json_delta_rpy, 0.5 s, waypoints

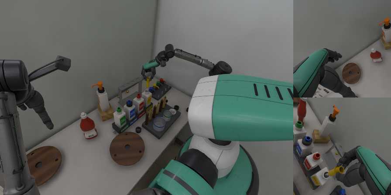R 545 -214 288, 0 -1 -100, 87 50 -1, 13, tips 15 30 124, 24 58 125, 6 58 125, -10 42 56, -22 42 51. L 481 352 472, 0 -1 -100, -100 0 0, 96, tips 15 12 123, 21 -106 124, 4 -106 125, -13 -107 122, -28 -104 102. Base. Camera 97 348 800, 45 -57 -69, -74 -67 7

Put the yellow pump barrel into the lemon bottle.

{"right": {"position": {"x": -0.3, "y": 0.4, "z": -63.3}, "rotation": {"roll": 0.0, "pitch": -0.1, "yaw": 0.0}, "grip": 0.00, "thumb": {"thumb_x": 0.8, "thumb_y": 10.3, "thumb_z": -2.6}, "index": {"index_x": -1.0, "index_y": -4.8, "index_z": -1.3}, "middle": {"middle_x": 0.3, "middle_y": -5.3, "middle_z": -3.0}, "ring": {"ring_x": -0.5, "ring_y": -0.5, "ring_z": 0.6}, "little": {"little_x": 0.4, "little_y": 0.0, "little_z": -0.1}}, "left": {"position": {"x": 0.2, "y": 0.0, "z": 0.0}}, "base": {"forward": 0.1, "left": 0.1, "turn_left": 0.0}}
